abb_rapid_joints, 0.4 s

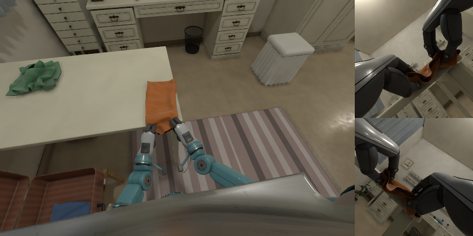R joints 2 16 -44 85 63 28 -50, 450 -51 786, 74 27 -62, 58 21 79, 6, tips 18 43 122, 21 70 124, 4 59 124. L joints -5 -2 -24 75 20 32 -25, 452 42 780, 83 -18 -53, -52 12 -85, 0, tips 17 -42 123, 22 -56 125, 5 -53 124. Torso joints 336. Base. Head -10 58. Camera 126 -12 1377, 52 -9 -85, -17 -99 0
T_ROB_R: MoveAbsJ [2.1,16.3,-43.6,85.3,63.5,28.3,-49.9], vmax, fine, tool0;
T_ROB_R: g_MoveTo 6.1;
T_ROB_R: Set_thumb [18.3,43.3,122.1];
T_ROB_R: Set_index [20.7,70.1,124.5];
T_ROB_R: Set_middle [4.2,58.6,124.4];
T_ROB_L: MoveAbsJ [-5.2,-2.2,-24.5,75.0,19.8,32.2,-24.8], vmax, fine, tool0;
T_ROB_L: g_MoveTo 0.0;
T_ROB_L: Set_thumb [17.0,-42.0,122.5];
T_ROB_L: Set_index [22.1,-56.0,125.2];
T_ROB_L: Set_middle [4.8,-52.8,123.8];
Set_torso [335.9];
Set_base [0.0,0.0,0.0];
Set_head [-9.9,58.0];

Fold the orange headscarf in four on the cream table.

T_ROB_R: g_MoveTo 38.9;
T_ROB_R: Set_thumb [15.4,19.7,124.1];
T_ROB_R: Set_index [21.1,72.4,125.1];
T_ROB_R: Set_middle [4.0,74.2,124.8];
T_ROB_L: Set_thumb [20.1,-74.4,104.2];
T_ROB_L: Set_index [18.7,-30.6,112.0];
T_ROB_L: Set_middle [5.0,-43.0,118.6];
Set_head [-9.9,57.9];
